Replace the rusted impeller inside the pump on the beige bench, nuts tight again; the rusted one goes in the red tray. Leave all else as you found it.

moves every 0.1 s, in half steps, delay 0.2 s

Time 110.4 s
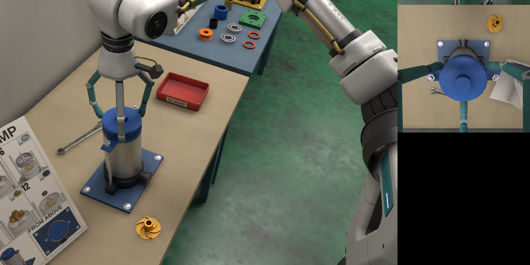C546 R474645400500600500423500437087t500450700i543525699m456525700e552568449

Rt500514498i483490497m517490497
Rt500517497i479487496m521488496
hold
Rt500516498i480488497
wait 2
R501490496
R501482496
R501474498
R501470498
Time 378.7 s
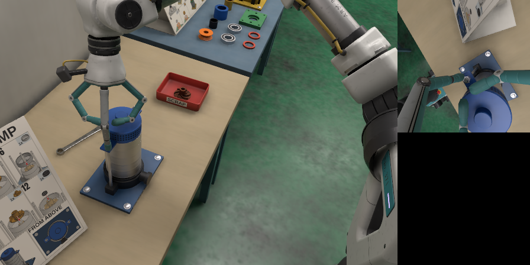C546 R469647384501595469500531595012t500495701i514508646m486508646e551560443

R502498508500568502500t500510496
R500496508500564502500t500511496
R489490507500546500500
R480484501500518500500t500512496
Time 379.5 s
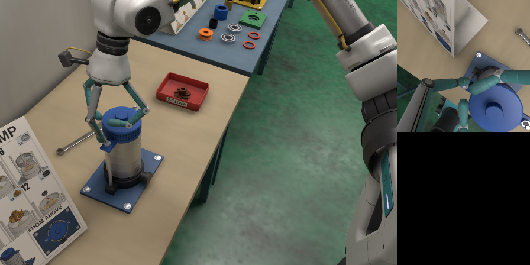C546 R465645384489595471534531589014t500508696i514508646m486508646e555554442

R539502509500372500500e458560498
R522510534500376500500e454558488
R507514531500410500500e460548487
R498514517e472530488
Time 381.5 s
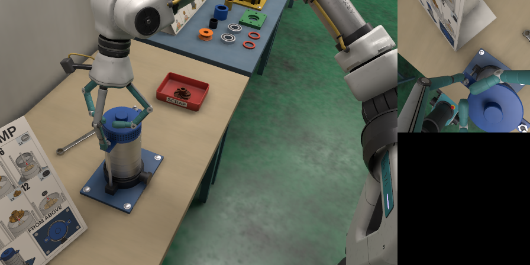C546 R468647384490595470530531590012t500496701i514508646m486508646e555557444

R486482483500470500500t500512495
R501482463500422500500e454542488
R525488465500390500500t500495502e453548491
R542494480500376500500t500492503
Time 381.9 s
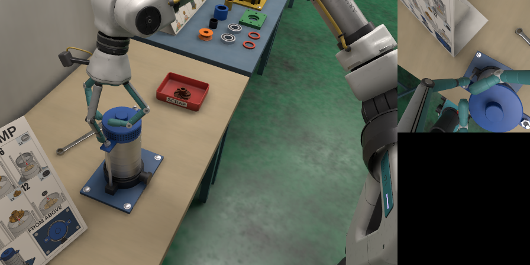C546 R465645384489595471533531589014t500508696i514508646m486508646e555554443

R537502510500372500500t500492503
R524508531500376500500
R509510531500410498500
R504506518
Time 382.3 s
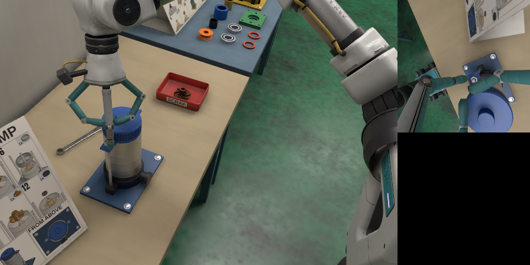C546 R472645382510595471469530590009t500501699i514508646m486508646e548562442

R503500505
hold
hold
R501498498500500500500
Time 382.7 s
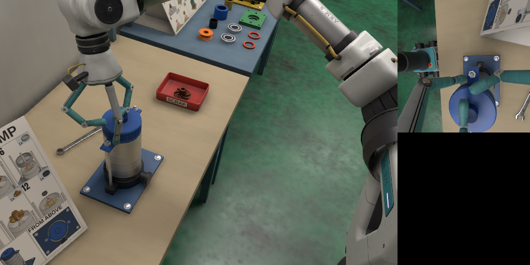C546 R473646386519595475444531577009t500500699i514508646m486508646e544568440

hold
R501500498
R499504496
R493508497e492502492
R485504497e486502485
R483500496500512502500e492504494
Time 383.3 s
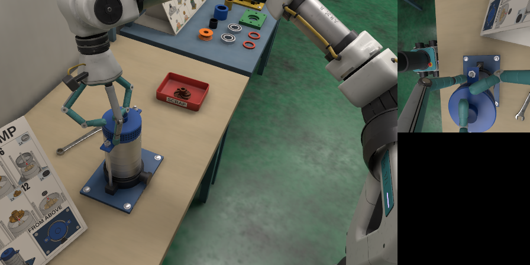C546 R473646386519595475444531577009t500500699i514508646m486508646e543568440

R488498495500530502500e506500507
R494498493500548502500e521490518
R496498493500560502500e527480520
R496498493500564500500t500504499
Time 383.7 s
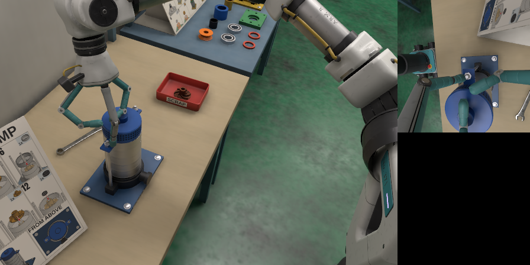C546 R471647386517595474448531580010t500498700i514508646m486508646e543568439

R495498495500566500500t500506498
R495498497500566500500t500507498
R496496501500568502500t500508498
R497496503500568502500t500509497e536468514
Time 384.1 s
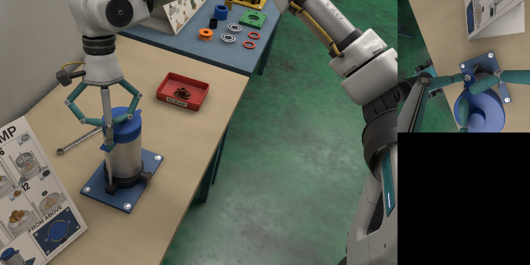C546 R470647384508595470478531592012t500496701i514508646m486508646e547564442

R497498505500566502500t500510497
R497498507500566502500t500510496
R502498508500566500500t500511496
R496494507500556500500t500512495
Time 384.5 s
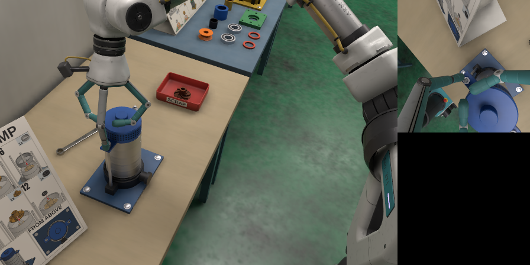C546 R468647384496595469513531594012t500496702i514508646m486508646e553559444

R484488504500536500500t500512495
R482482492500496500500t500513495e482502484
R493482471502444500500t500509496e461526483
R511484460500404500500t500498501e452546487
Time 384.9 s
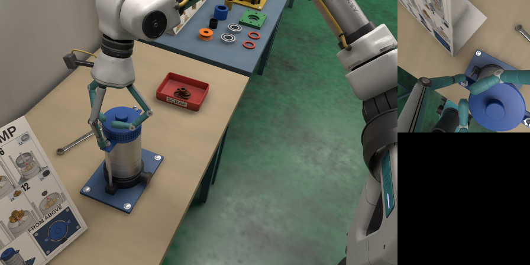C546 R466646385486595472542531585012t500504698i514508646m486508646e556554444

R536490471500380500500t500493503e456554496
R542498496500372500500t500492503e458558498
R533504525500370500500t500495502e455560492
R514512534500392500500e458554487
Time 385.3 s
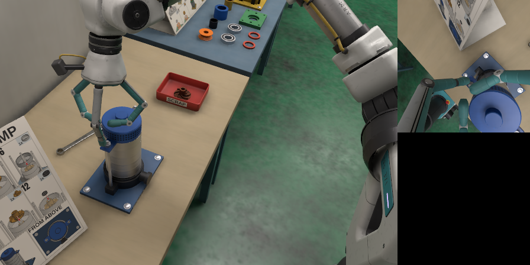C546 R468645381499595469504531595012t500505698i514508646m486508646e550559442

R502514524500432498500
R494512510
R488504501500488500500
R485502497500508500500
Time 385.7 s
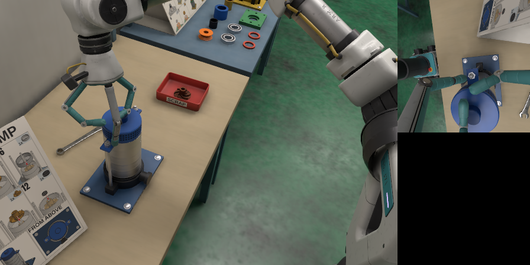C546 R472646385517595474447531579009t500500700i514508646m486508646e544567441

R490500494500530500500
R494498493500550500500
R496498491500560502500e529478520
R494498493500566502500t500503499
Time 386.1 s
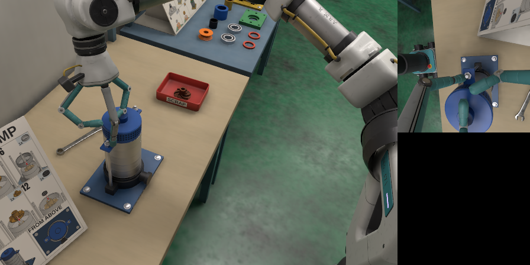C546 R471647386518595474448531580010t500499700i514508646m486508646e543569440

R495496495500566502500
R495498497500568502500t500506498
R494498499500568502500t500507497
R497498503500566500500t500508497e534470513
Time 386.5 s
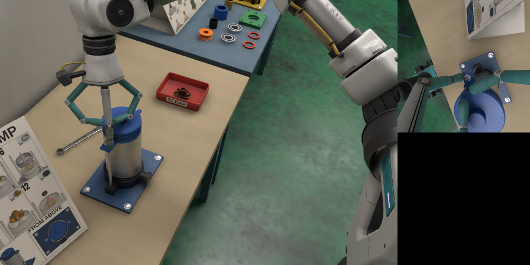C546 R470647384506595470482531593012t500496701i514508646m486508646e549564443

R497498505500566500500t500509496
R497496507500566500500t500510496
R502498508500568502500
R496494507500556502500t500511496
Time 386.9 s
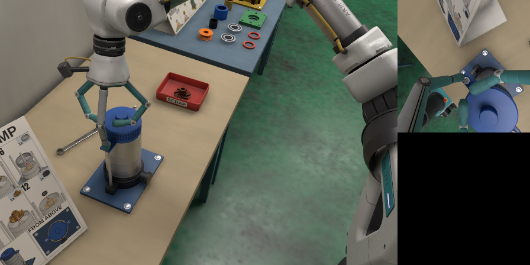C546 R468647384496595469513531594012t500496701i514508646m486508646e553560445

R483488506500536500500t500512495
R482482492500496500500t500512495
R491482469500446500500t500508497e459528483
R511484460500404500500t500496502e452546487
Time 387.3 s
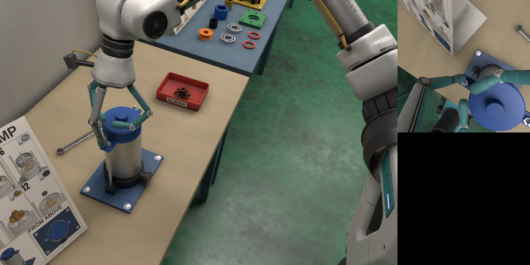C546 R466647385486595472541531586009t500501699i514508646m486508646e557555444

R536490469500382500500t500493503e455552492
R542498496500372500500t500493503e460554495
R533506525500370500500
R516508533500392500500
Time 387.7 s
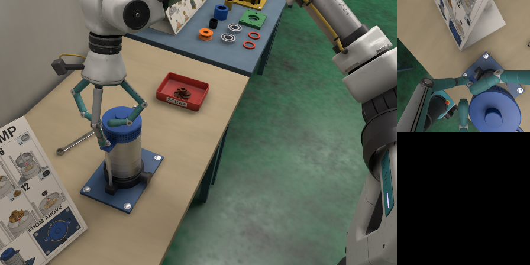C546 R468645381499595469504531595011t500504698i514508646m486508646e550560442

R506508525500432498500
hold
R502498501500488500500
hold
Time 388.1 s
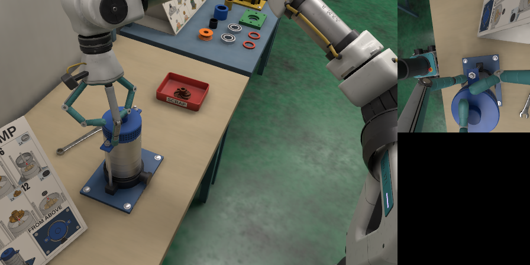C546 R473646386518595475446531578009t500501700i514508646m486508646e544568441

hold
hold
R501502498
R497506497
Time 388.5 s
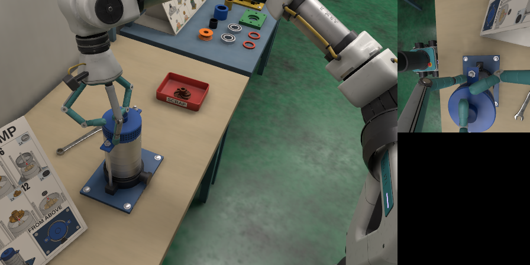C546 R473646386518595475443531576009t500501700i514508646m486508646e544568441

R489506496
R483504496500504500500
R486500495500520500500
R493498496500536500500e512490507
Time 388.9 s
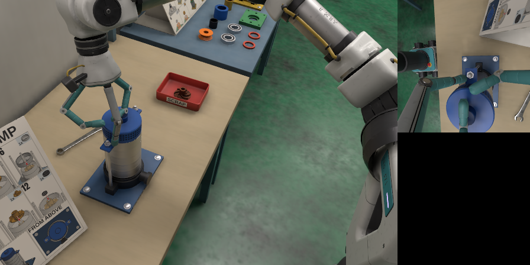C546 R472647386518595475443531576009t500500700i514508646m486508646e543569440

R496498493500550502500
R496496493500556502500t500503499
R497498495500560502500t500504498
R495498495500560500500t500505498
